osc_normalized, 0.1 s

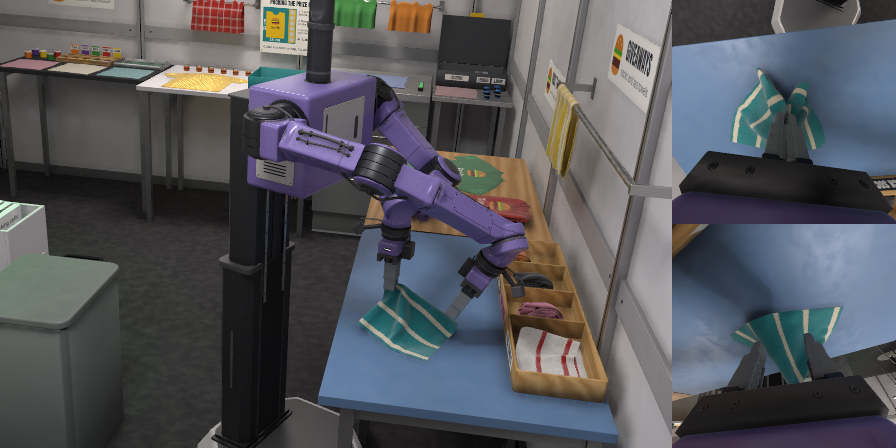R 502 -79 895, -44 -4 -90, 10 -100 0, 54. L 340 -99 911, 0 1 -100, -11 99 1, 4. Base. Camera 1006 -1599 1709, -45 81 -37, 86 50 6

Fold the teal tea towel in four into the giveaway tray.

[-0.026, 0.011, -0.021, 0.000, 0.000, 0.033, -0.15, 0.000, 0.000, 0.000, 0.000, 0.000, 0.000, 0.90, 0.000, 0.000, 0.000]
